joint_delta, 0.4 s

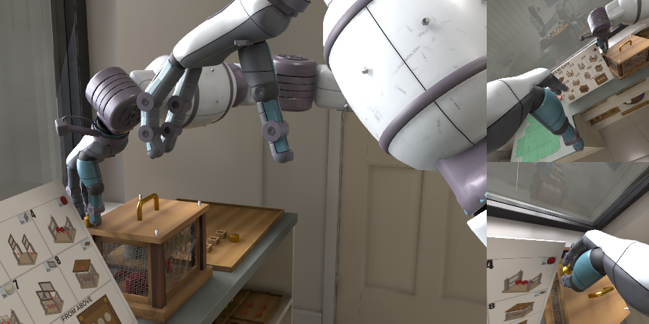R joints 124 -7 -93 62 62 -99 103, 837 226 192, -3 1 -100, 79 -61 -3, 22, tips 21 37 153, 34 79 155, 9 79 154. L joints 12 79 65 120 90 -103 19, 459 547 410, 0 1 -100, -100 2 0, 119, tips 21 14 152, 30 -130 154, 6 -130 154. Torso joints 427. Base. Camera 230 1171 543, 30 -93 -23, -95 -31 0

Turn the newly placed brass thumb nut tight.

R496591511617492683231504t500500500i500500500m500501500 L500501500500500500500500 B500500500
